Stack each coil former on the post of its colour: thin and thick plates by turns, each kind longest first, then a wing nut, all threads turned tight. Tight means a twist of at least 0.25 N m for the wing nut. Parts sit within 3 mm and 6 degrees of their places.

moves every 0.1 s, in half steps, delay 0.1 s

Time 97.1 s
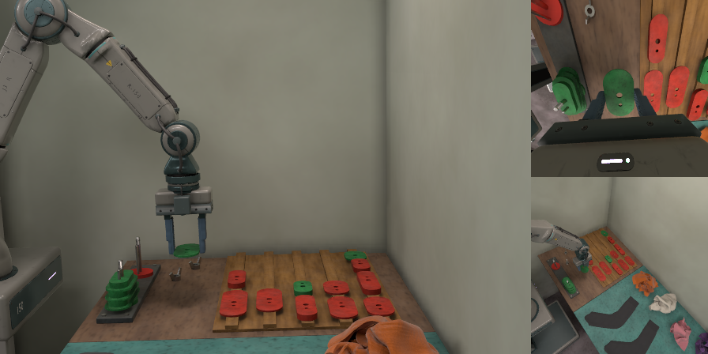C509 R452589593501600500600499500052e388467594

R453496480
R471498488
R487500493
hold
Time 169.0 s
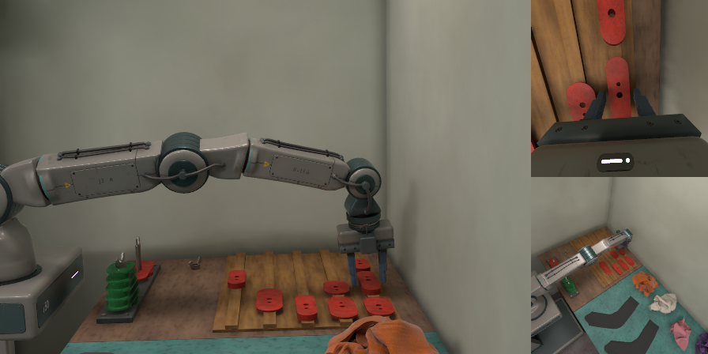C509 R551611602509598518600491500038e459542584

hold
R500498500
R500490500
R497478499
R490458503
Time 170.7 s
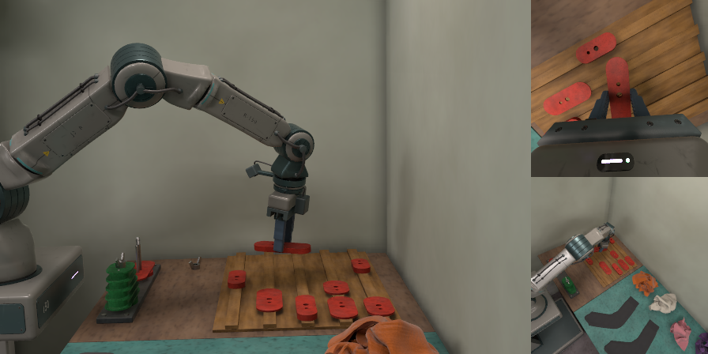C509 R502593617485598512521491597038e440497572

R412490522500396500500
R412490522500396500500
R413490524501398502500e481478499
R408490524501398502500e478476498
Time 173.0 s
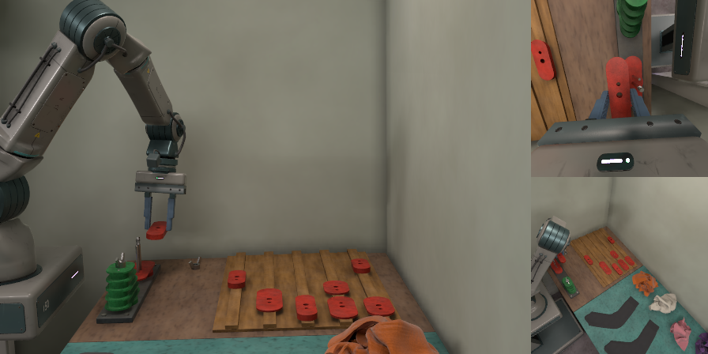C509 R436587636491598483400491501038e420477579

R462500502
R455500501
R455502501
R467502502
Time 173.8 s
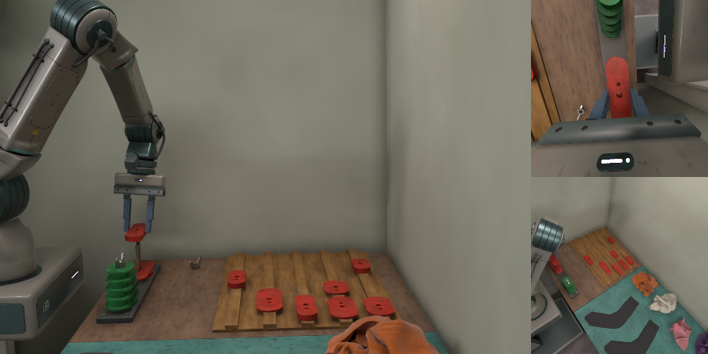C509 R424588637491598483400491501038e416475581

R500512500
hold
R500502500
hold
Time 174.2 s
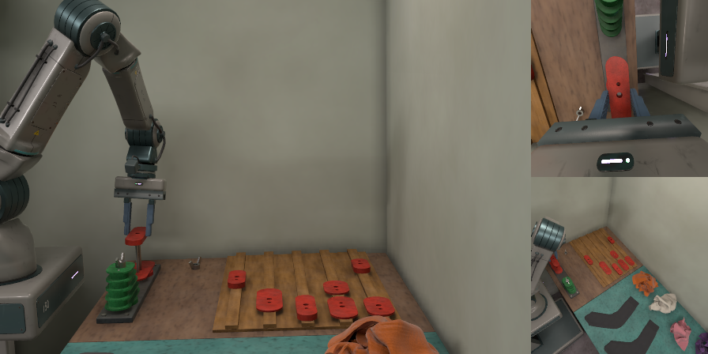C509 R424590637491598482400491501038e417475582

hold
R500508500
R500518500
R500532500
R500542500
R500550500
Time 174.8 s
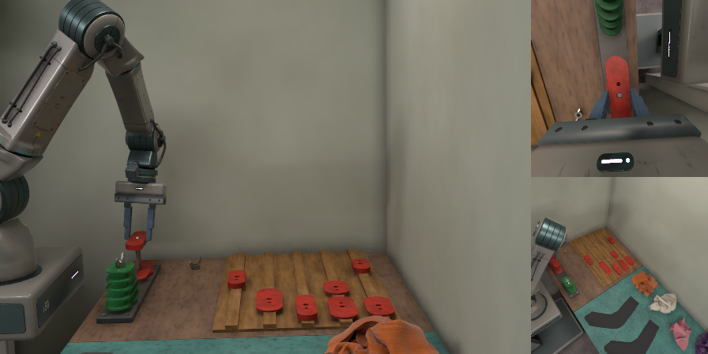C509 R424594637491598482400491500038e421478584

R500560500e540532520
R500556500
R500546500
R500534500
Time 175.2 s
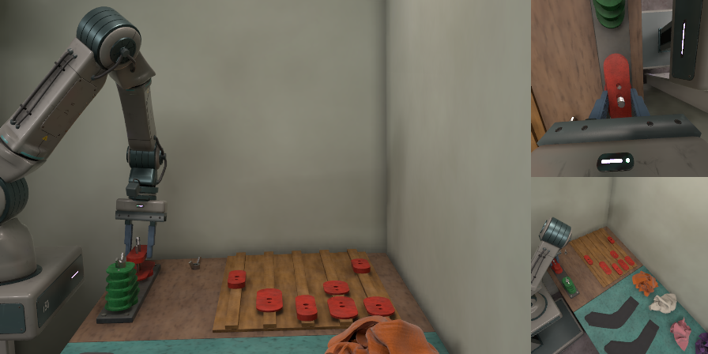C509 R424605637492598482400492501038e428484588

R500520500
hold
hold
R500500500
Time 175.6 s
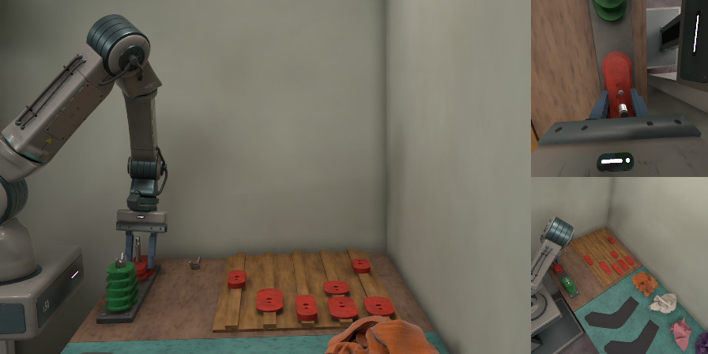C509 R424609637491598483400491501038e430485590

hold
R500500500500500500510
hold
hold
hold
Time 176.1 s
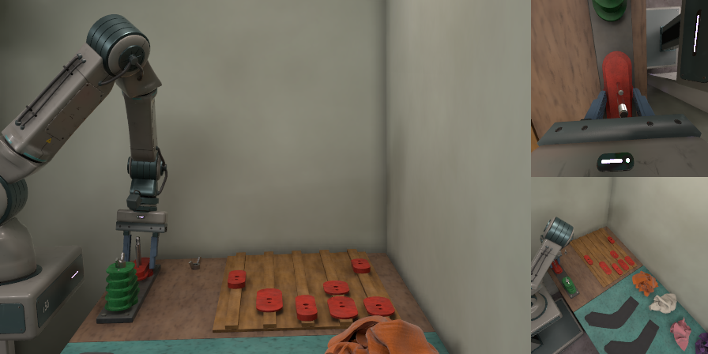C509 R424609637491598483400491501048e430485590

R500498500
R500490500
R500476500
R500452500
R500432500
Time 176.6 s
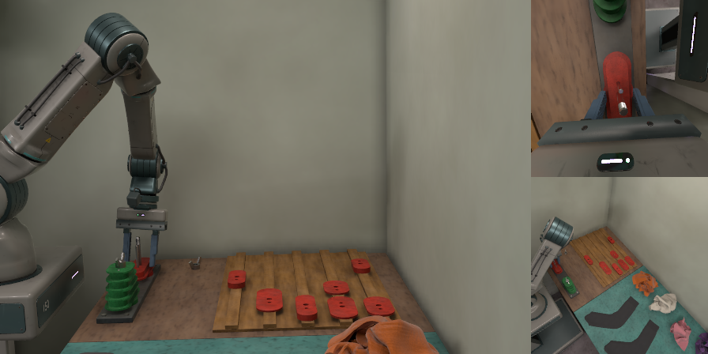C509 R424606637491598483400491501048e426482587

R500416500e450460461
R504414495e446462458
R529428478500498500500e455470454
R558450460502500499513e471482450
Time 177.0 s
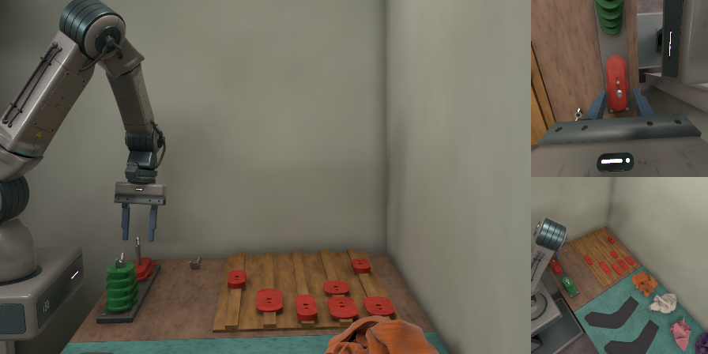C509 R425589636492598483400492500048e416474579

R583480442504500498500e493498445
R594504434505500497500
R597520430505500497500
R598526432507500496500
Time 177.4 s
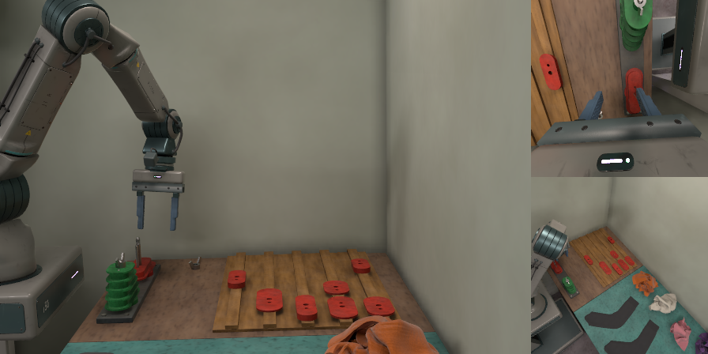C509 R442586624493599486400493500061e416476568

R596530433509500495500
R596530433509500495500
R596530433509502495500e530540446
R597530435509502495500e530546446
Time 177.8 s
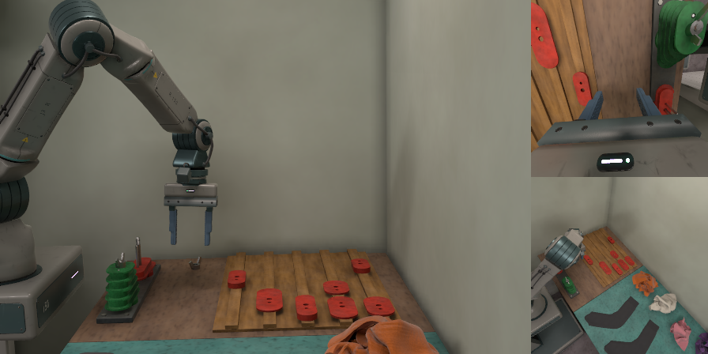C509 R462591610495600491400495500061e422483557

R597532435508500494500e529548448
R594532434508500494500
R589530437506500494500
R584530441505500497500
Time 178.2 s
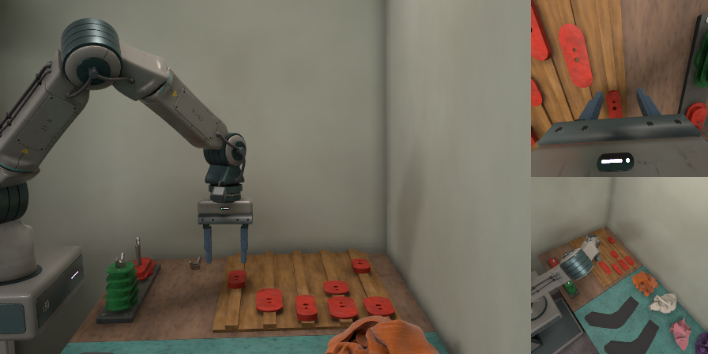C509 R481598595498600498400498500061e428493547

R575532449504500498500
R562532455503500496500
R542524468501500497500
R526514481
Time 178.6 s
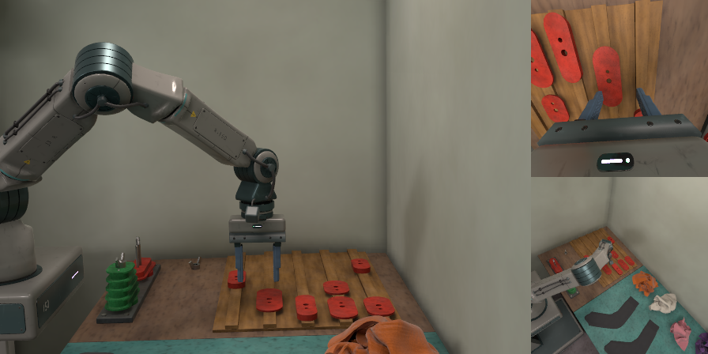C509 R496605585500600500400500500061e433502542

R512506493
hold
hold
hold
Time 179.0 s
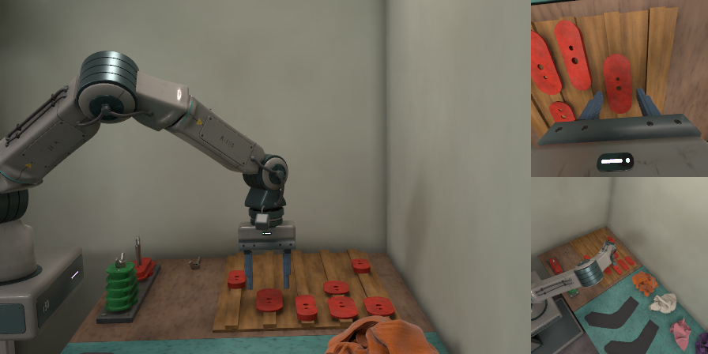C509 R498606583500600500400500500061e434503542

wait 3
R502506499
R502514499
R501526497
R501532497e512522493
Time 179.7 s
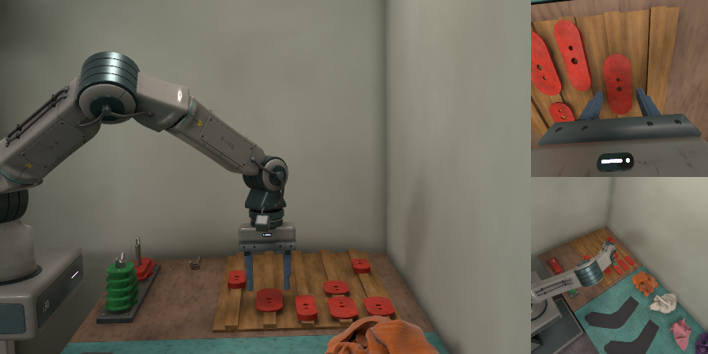C509 R498608583500600500400500500061e435505542

R502528499
R502520499
hold
hold
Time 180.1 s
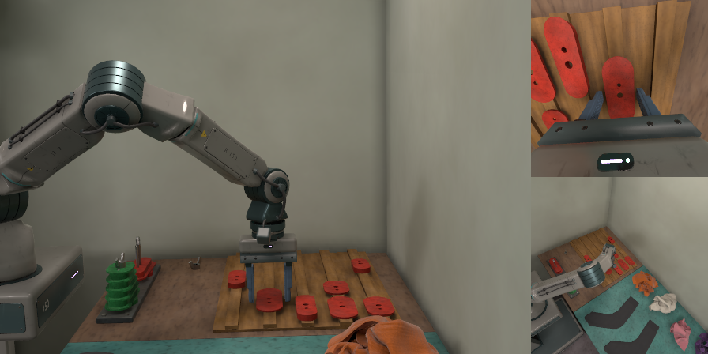C509 R498613583500600500400500500061e437508541

R500500500
R500500500500500500481
hold
hold
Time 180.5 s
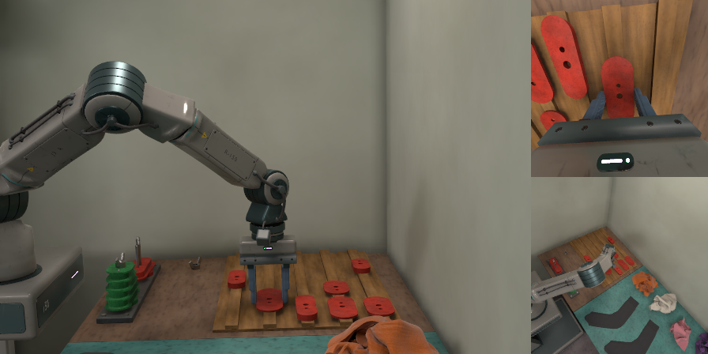C509 R498613583500600500400500500051e437508541

hold
R500494500
R500486500
R496470505
R490452510
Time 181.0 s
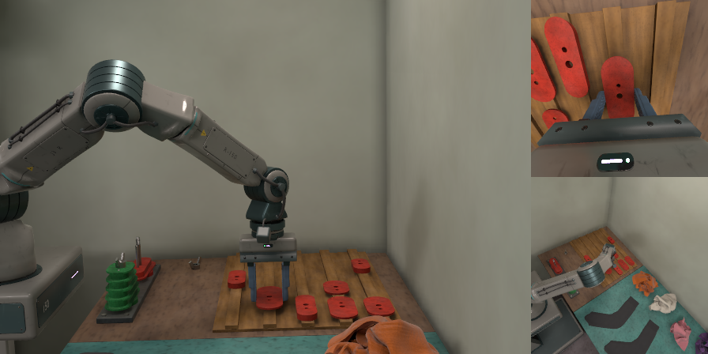C509 R498610583500600500400500500052e436506542

R474442523
R453446539
R434456555
R424466566e469452523
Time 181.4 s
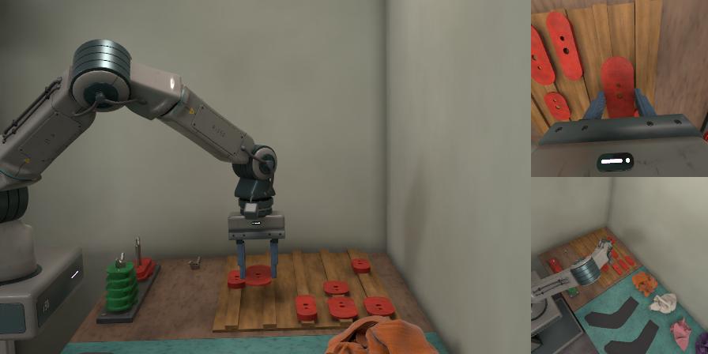C509 R490599591501600500400501500052e430496545

R416474572e472456528
R413480574e475458534
R412480577e475458538
R412480577
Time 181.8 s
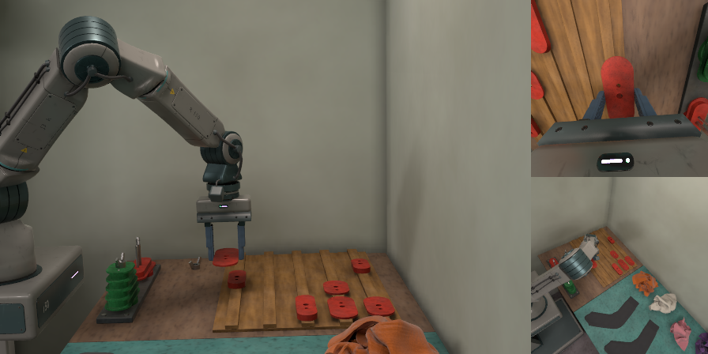C509 R472595606501600500400501500052e424486552

R412480577
R412480577
R413480574
R414480573
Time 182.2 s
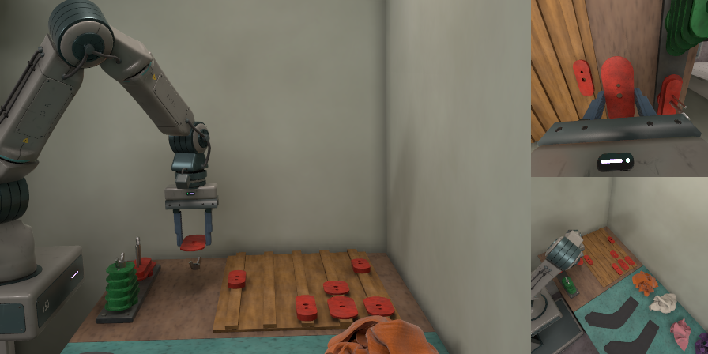C509 R454591622501600500400501500052e418478563

R424484566e483480541
R435490557
R452494542
R468496526
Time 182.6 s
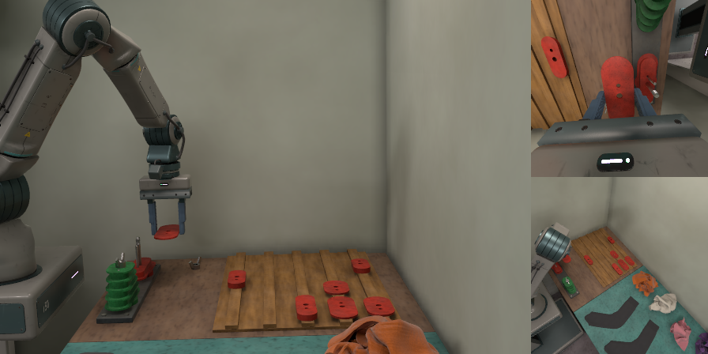C509 R440588635501600500400501500052e415475571

R482498514
hold
hold
hold
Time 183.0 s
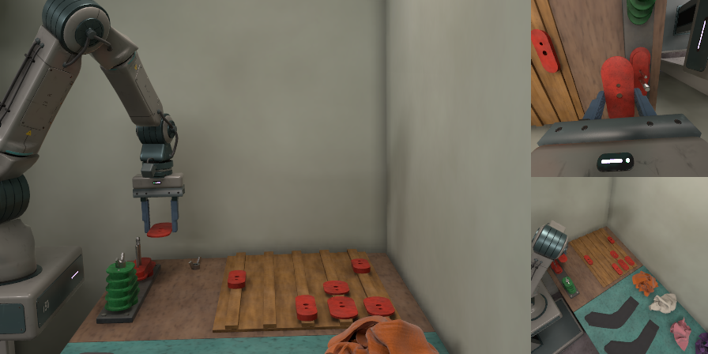C509 R438588636500600500400500500052e415474572

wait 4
R493500499
R484502500
R470504500
R458504502
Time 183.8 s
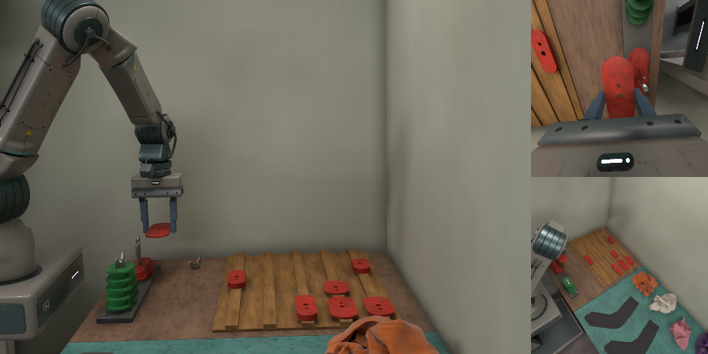C509 R436588636500600500400500500052e413473573

R450504500
R453504500
R463504499
R478504501
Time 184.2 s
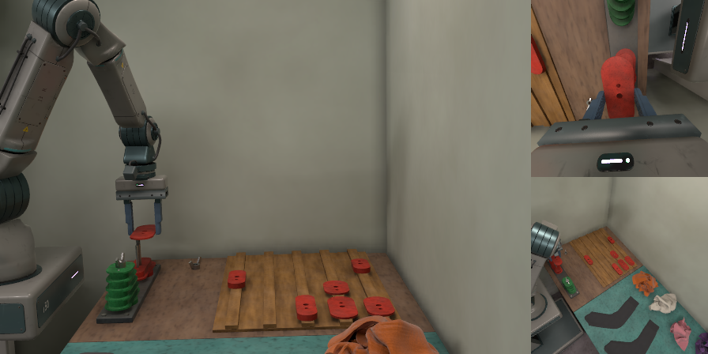C509 R427589637501600500400501500052e408470575

R488506499
R497510499
R500512500
R500512500
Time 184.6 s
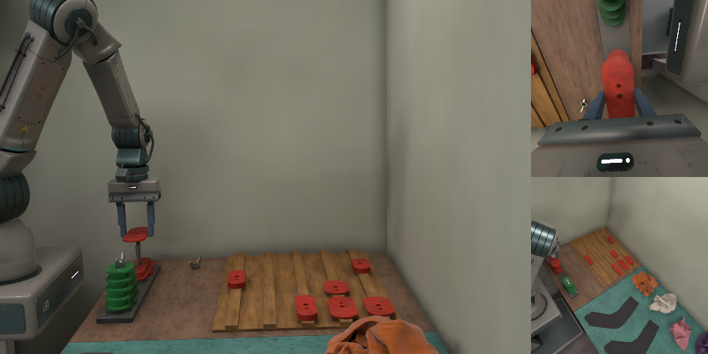C509 R424591637500600500400500500052e409470576

hold
hold
hold
R500506500
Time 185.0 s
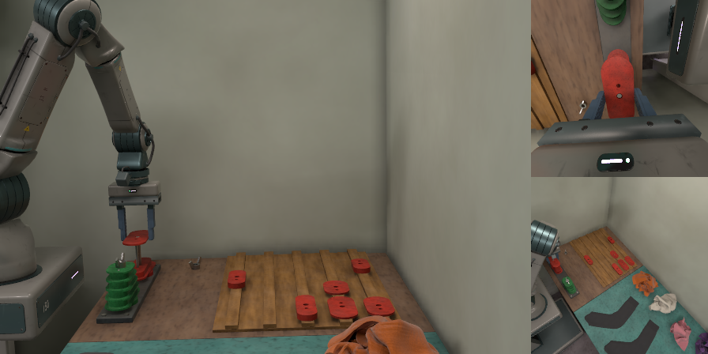C509 R424592637500600500400500500052e410471577

R500514500e518510504
R500526500
R502536499
R500544500
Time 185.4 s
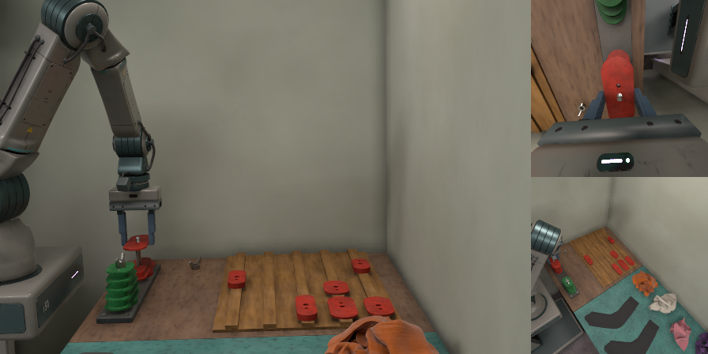C509 R425597637500600500400500500052e414473579

R500546500
R500544500
R500536500
R500526500
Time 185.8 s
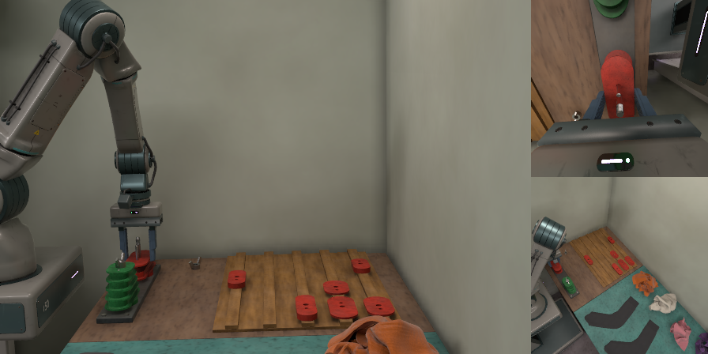C509 R425606637500600500400500500052e420477585

R500516500
hold
hold
R500500500
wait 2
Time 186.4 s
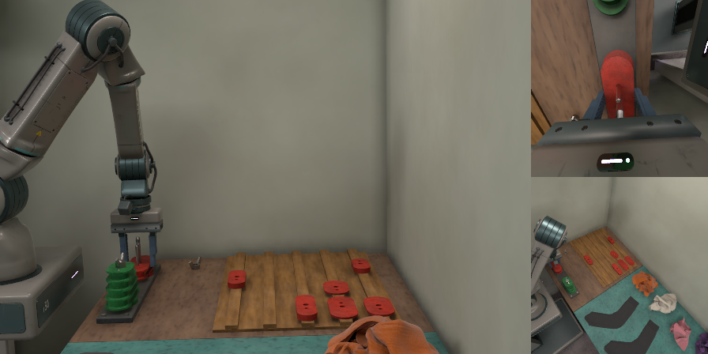C509 R425608637500600500400500500052e421478586

hold
R500500500500500500510
hold
hold
R500494500
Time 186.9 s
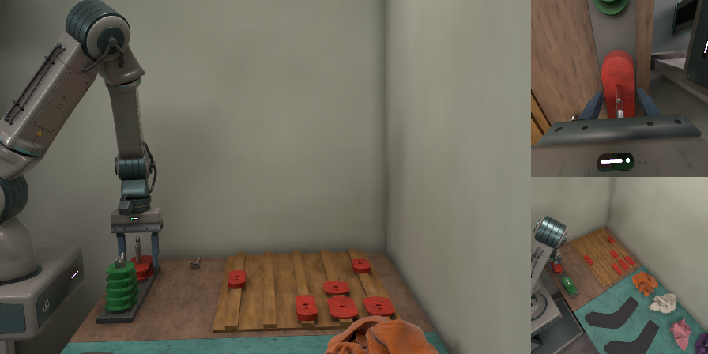C509 R425608637500600500400500500062e421478586

R500484500
R500462500
R500440500
R500422500
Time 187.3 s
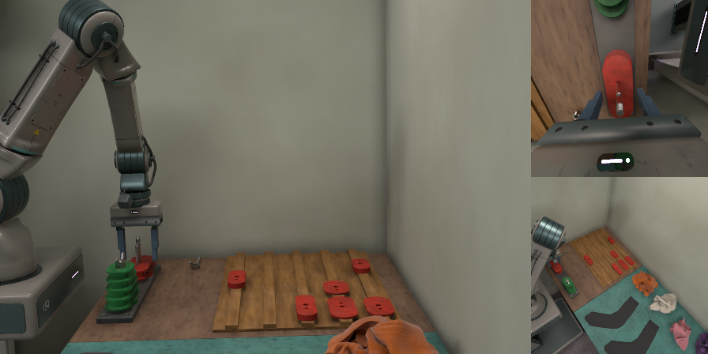C509 R425601637500600500400500500062e416474582

R503416496
R525430480
R557452458500500500488e481496440
R582480441e510512438
